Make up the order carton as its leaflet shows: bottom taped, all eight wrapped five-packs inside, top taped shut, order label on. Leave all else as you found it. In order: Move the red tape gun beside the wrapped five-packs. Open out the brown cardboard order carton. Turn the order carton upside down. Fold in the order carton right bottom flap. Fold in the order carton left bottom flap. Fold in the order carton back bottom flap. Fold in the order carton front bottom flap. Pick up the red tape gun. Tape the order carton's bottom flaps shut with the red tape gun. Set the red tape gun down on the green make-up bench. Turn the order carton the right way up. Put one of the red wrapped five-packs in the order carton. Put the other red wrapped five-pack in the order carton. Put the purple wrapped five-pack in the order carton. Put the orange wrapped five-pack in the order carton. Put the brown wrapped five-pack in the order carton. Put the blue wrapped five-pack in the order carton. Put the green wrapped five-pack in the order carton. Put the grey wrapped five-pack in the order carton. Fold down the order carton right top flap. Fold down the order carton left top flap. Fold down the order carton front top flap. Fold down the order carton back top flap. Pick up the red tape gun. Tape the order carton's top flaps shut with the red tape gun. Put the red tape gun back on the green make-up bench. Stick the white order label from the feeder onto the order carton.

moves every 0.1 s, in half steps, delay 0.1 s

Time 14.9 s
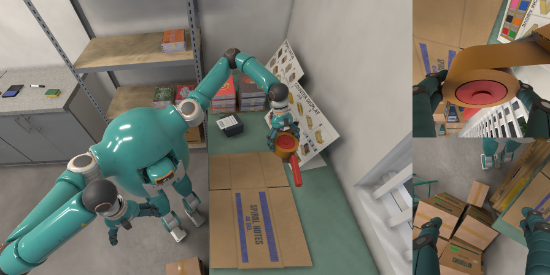C551 R429666295500600500580500560126t500425646i512574647m488574647e366638266 L566690387519591464595492529100t500559647i512441647m488443647e515634471

B500497539
B499496548
B499496555
B500495562
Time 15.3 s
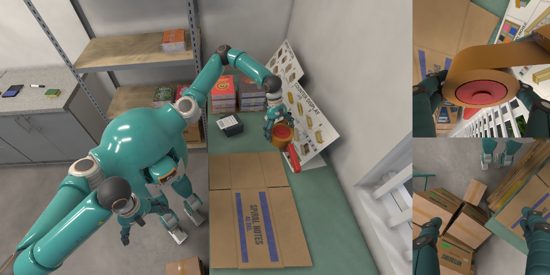C551 R438666297500600500573500569126t500425646i512574647m488574647e378638261 L564690404523591466592492539100t500559647i512441647m488443647e504634481

B500495568
B500494573
B499494577
B499494580
